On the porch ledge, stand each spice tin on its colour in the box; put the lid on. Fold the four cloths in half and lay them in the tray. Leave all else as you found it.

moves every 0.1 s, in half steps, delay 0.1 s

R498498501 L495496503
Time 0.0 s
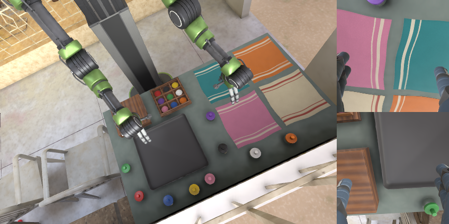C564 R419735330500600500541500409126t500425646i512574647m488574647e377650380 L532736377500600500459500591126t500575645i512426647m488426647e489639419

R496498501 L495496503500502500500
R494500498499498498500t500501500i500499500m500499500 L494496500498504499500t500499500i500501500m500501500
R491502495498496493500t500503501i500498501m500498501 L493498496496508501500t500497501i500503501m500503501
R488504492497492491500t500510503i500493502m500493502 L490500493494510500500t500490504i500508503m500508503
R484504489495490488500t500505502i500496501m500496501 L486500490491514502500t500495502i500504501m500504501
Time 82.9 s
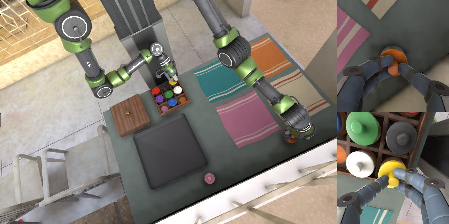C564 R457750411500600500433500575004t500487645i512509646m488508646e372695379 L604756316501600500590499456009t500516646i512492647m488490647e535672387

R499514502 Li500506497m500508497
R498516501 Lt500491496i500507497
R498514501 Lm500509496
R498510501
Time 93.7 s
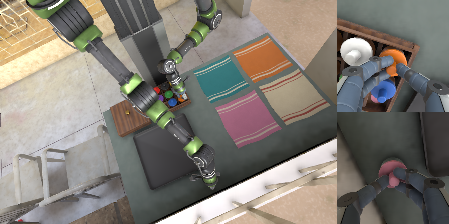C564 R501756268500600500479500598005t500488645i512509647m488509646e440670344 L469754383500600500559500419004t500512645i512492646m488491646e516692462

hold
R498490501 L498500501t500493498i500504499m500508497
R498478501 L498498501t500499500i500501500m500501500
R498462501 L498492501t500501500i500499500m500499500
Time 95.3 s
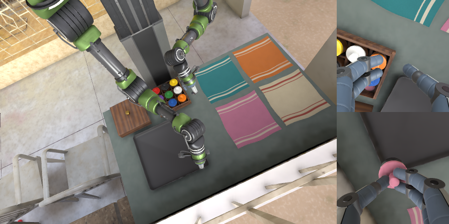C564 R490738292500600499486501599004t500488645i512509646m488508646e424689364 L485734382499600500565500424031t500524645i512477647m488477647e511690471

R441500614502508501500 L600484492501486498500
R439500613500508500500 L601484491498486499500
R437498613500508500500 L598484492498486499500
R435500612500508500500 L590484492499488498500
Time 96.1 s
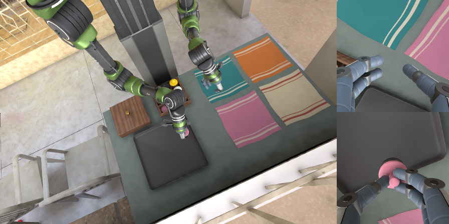C564 R471738328500600500495500600004t500488645i512509646m488508646e399698388 L514730379499600500574500433031t500524645i512477647m488477647e488690475

R429498606502506501500
R429500606
R427500605
R425500605
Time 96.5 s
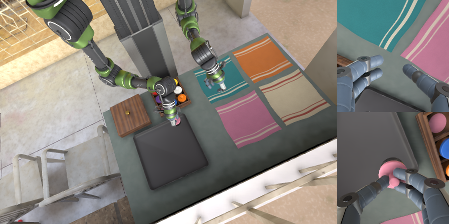C564 R460738344500600500498500600004t500488645i512509646m488508646e384698396 L517729379500600500575500434031t500524645i512477647m488477647e486691473

R423500602
R425498598499498502500
R429500591
R439508578
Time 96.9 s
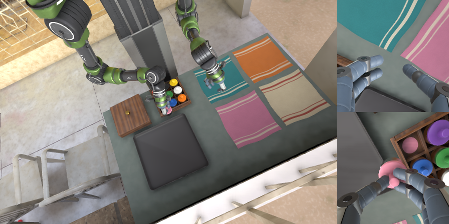C564 R449738361500600500498500600004t500488645i512509646m488508646e367695398 L516729379500600500575500434031t500524645i512477647m488477647e486691473

R453518561502498501500
R469530541
R482536524
R490538512
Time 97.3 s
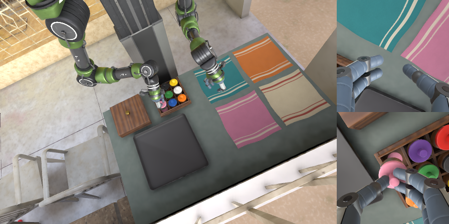C564 R441741370500600500497500600004t500488645i512509646m488508646e356691395 L516729379500600500575500434031t500524645i512477647m488477647e486691473

R496534505
R499522502t500509496i500491496m500492496
Rt500507497i500492497m500493497
hold
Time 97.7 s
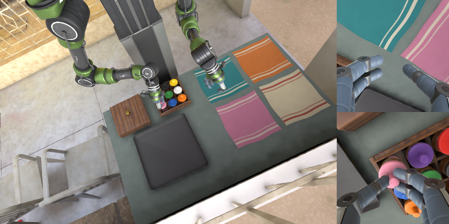C564 R440746371500600500497500600004t500488645i512509646m488508646e354690394 L516729379500600500575500434031t500524645i512477647m488477647e486691473

hold
Ri500493497
hold
hold
L500500500
R500500500 L501502498
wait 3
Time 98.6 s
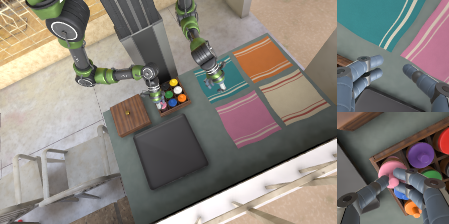C564 R441746371500600500497500600004t500487645i512509646m488508646e354690394 L517729379500600500575500434031t500524645i512477647m488477647e486691473

hold
R502500501
R502502501
R502506501
R500510500
R500514500
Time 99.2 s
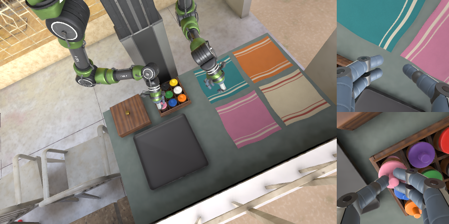C564 R441747371500600500497500600004t500487645i512509646m488508646e354690394 L517729379500600500575500434031t500524645i512477647m488477647e486691473

R500514500
R500514500
R500514500
R499514502t500508497i500492496
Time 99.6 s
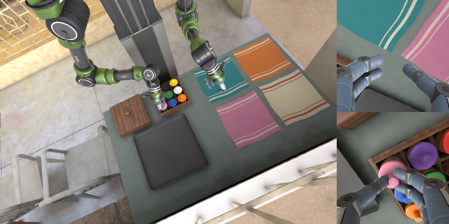C564 R441749371500600500497500600004t500487645i512509646m488508646e355690394 L517729379500600500575500434031t500524645i512477647m488477647e486691473

R499516502t500510497i500491496m500492497
R499516502t500511496i500490496m500491496
R500516500
R500514500
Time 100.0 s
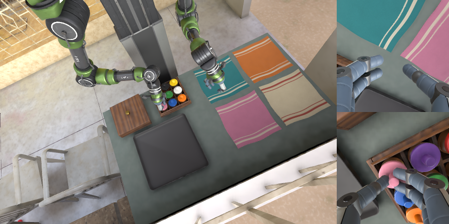C564 R441752371500600500497500600004t500488645i512509646m488508646e355690394 L517729379500600500575500434031t500524645i512477647m488477647e486691473

R500514500
R500510500
R500508500
hold
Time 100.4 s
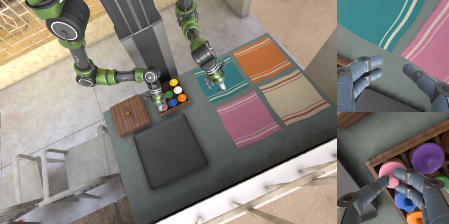C564 R441754371500600500497500600004t500488645i512509646m488508646e355690394 L517729379500600500575500434031t500524645i512477647m488477647e486691473

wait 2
Rt500506498i500494498m500495498
Rt500501500i500499500m500499500
Rt500499500i500501500m500501500
Rt500498500i500503500m500503500
Rt500497500i500504500m500504500
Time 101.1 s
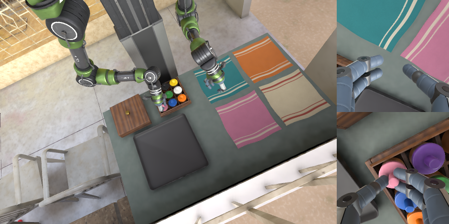C564 R441754371500600500497500600007t500486646i512510647m488509646e355690394 L517729379500600500575500434031t500524645i512477647m488477647e486691473

Rt500493500i500509500m500509500
Rt500489500i500514500m500515500
Rt500493500i500510500m500511500
hold
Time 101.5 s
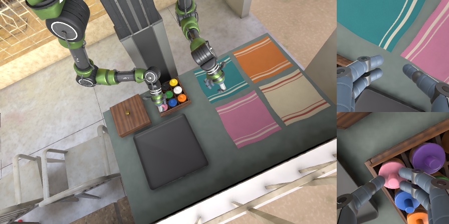C564 R441754371500600500497500600026t500477646i512520647m488520646e355690394 L517729379500600500575500434031t500524645i512477647m488477647e486691473

hold
R499496502
R499488502
R499478502
R500466500
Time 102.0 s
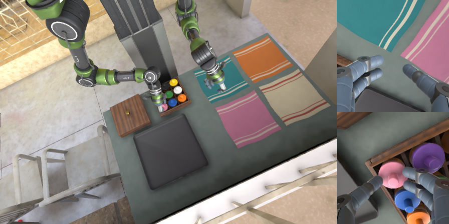C564 R441754371500600500497500600031t500476646i512523647m488524646e355690394 L517729379500600500575500434031t500524645i512477647m488477647e486691473

R500456500
R500446500
R495440496498502499500
R488438492498506499500
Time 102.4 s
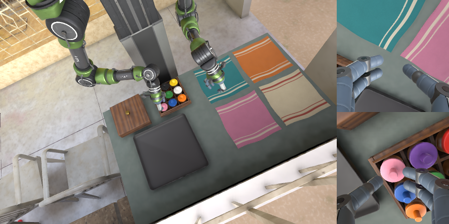C564 R441748371500600500497500600031t500476646i512523647m488524646e354690394 L517729379500600500575500434031t500524645i512477647m488477647e486691473

R476448482500514500500
R462464472500522500500
R450478464500530500500t500499500
R441490459500536500500
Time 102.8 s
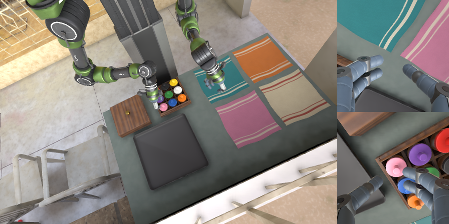C564 R438739368500600500503500600031t500476646i512523647m488524646e353690396 L517729379500600500575500434031t500524645i512477647m488477647e486691473

R439496461500538500500i500501500m500501500
R436500462500540500500
R435500466499540502500t500499500
R434500470499540502500i500501500
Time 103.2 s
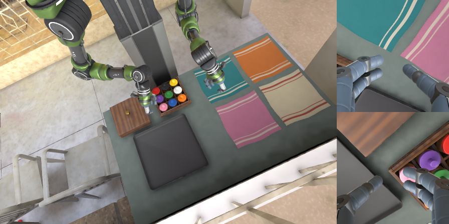C564 R429738362501600500522500598032t500475646i512524647m488524646e350687405 L516729379500600500575500434031t500524645i512477647m488477647e486691473

R432500476499538502500t500499500i500501500m500501500
R430500481498538499500
R431500486498538499500t500499500i500501500m500501500
R432500490498540499500
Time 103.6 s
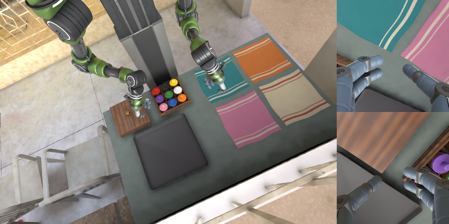C564 R418738358500600500543500590034t500474646i512525647m488525646e350685415 L517729379500600500575500434031t500524645i512477647m488477647e486691473

R435498495499540502500t500499500i500501500m500501500
R435498499499540502500i500501500m500501500
R438500504499538502500t500498500i500502500m500502500
R439500507500538500500
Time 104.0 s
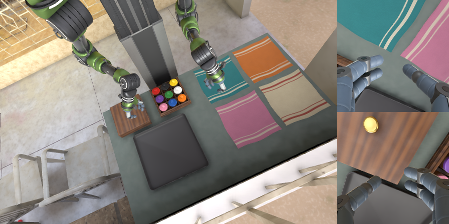C564 R407738356500600500561500579036t500473646i512526647m488526646e352682425 L516729379500600500575500434031t500524645i512477647m488477647e486691473

R440500511500538500500
R442500514500540500500
R444500519500540500500t500499500i500501500m500501500
R450500521500538500500
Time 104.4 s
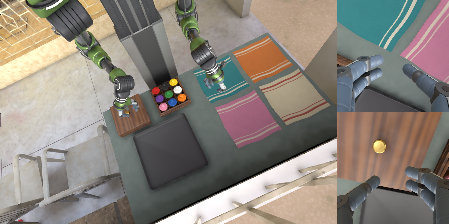C564 R398738358501600500576500565039t500471646i512527647m488527646e356679436 L516729379500600500575500434031t500524645i512477647m488477647e486691473

R454502522500536500500i500501500m500501500
R461504520499532502500i500501500m500501500
R468510516499526502500
R478518512501518502500
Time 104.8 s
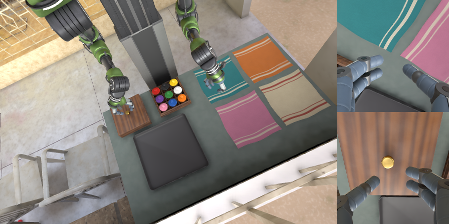C564 R390738361501600500588500548041t500471646i512528647m488528646e362676444 L516729379500600500575500434031t500524645i512477647m488477647e486691473

R486524506
R493524504500504500500
R498520501
hold
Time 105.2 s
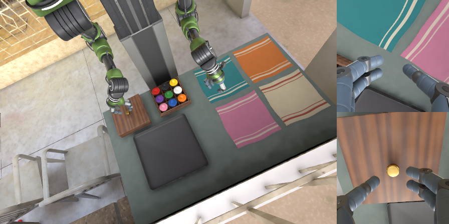C564 R387741363500600500591500541041t500471646i512529647m488529646e365676446 L516729379500600500575500434031t500524645i512477647m488477647e486691473

R500506500
hold
hold
hold
hold
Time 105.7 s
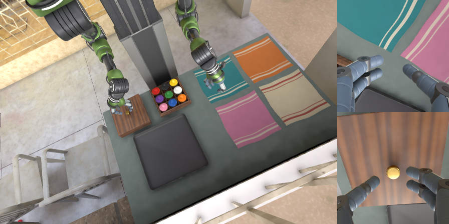C564 R387743363500600500591500541041t500471646i512529647m488529646e365676447 L516729379500600500575500434031t500524645i512477647m488477647e486691473

R500506500
R500514500
R500524500
R498530499
R498532499502500501500
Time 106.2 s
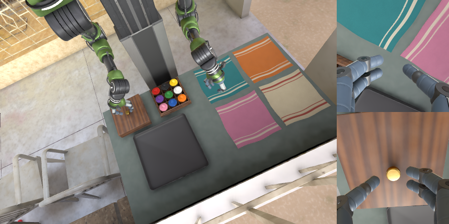C564 R387745363500600499591500541041t500471646i512529647m488529646e365676446 L516729379500600500575500434031t500524645i512477647m488477647e486691473

R499532498
R501530498
R501526498
hold
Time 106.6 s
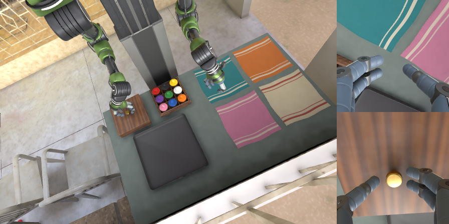C564 R387750362500600500591500541041t500471646i512529647m488529646e367677446 L517729379500600500575500434031t500524645i512477647m488477647e486691473

R500508500
hold
Rt500505500i500495500m500496500
Rt500506500m500495500
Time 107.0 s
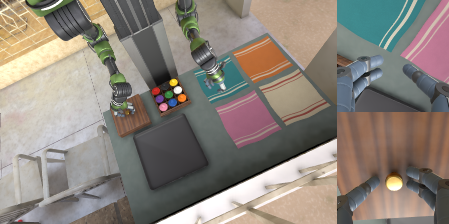C564 R387752362500600500591500541041t500471646i512529647m488529646e367677445 L516729379500600500575500434031t500524645i512477647m488477647e486691473

Rt500506500i500494500
Rt500506500i500494500m500495500
Rt500506500i500494500m500495500
Rt500506500i500494500m500495500
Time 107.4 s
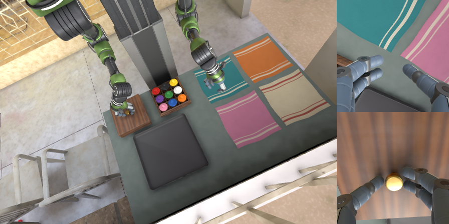C564 R387752362500600500591500541027t500478646i512522647m488523646e367677445 L516729379500600500575500434031t500524645i512477647m488477647e486691473

Rt500506500i500494500m500495500
Ri500494500m500495500
Rt500501499i500499499m500495500
Ri500500499m500495500
